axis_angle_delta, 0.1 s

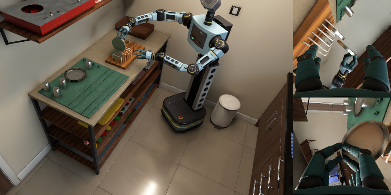R 695 -334 1101, 77 59 -23, -19 -14 -97, 0, tips 18 -6 130, 19 6 130, -19 8 131, -19 -6 131. L 583 -198 995, 76 -64 -10, 48 45 75, 112, tips 19 66 131, 19 -66 131, -19 -66 131, -19 66 131. Base. Camera 1343 1241 2128, -38 -59 -72, -89 45 10

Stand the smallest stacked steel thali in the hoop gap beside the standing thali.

right position: -0.1 -0.1 -0.4; rotation: 1.00 0.05 0.01 0.6; gripper: 0.0; thumb: 0.0 1.2 -0.6; index: 0.1 -2.4 -1.6; middle: 0.1 -1.7 -0.8; ring: 0.1 2.0 -1.1
left position: 0.0 0.0 0.0; thumb: 0.0 0.0 0.0; middle: 0.0 0.0 0.0; ring: 0.0 0.0 0.0
base: 0.0 0.0 0.0
